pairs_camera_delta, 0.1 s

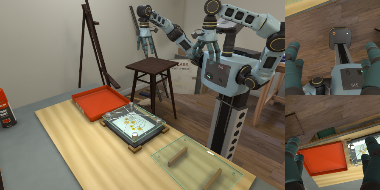R 15 -285 1086, 2 88 47, 41 42 -81, 112, tips 19 -66 131, 19 66 131, -19 66 131, -19 -66 131. L 298 -176 822, 2 88 47, -41 -42 81, 112, tips 19 66 131, 19 -66 131, -19 -66 131, -19 66 131. Base. Camera 613, -2 -88 -47

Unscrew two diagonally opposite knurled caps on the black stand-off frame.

R: position x=+2 y=-1 z=+0 rotation rx=+0.0 ry=+0.0 rz=+0.1 | L: position x=+1 y=-1 z=+0 rotation rx=+0.0 ry=+0.0 rz=+0.1 | base forward=+3 left=-2 turn_left=+0.2
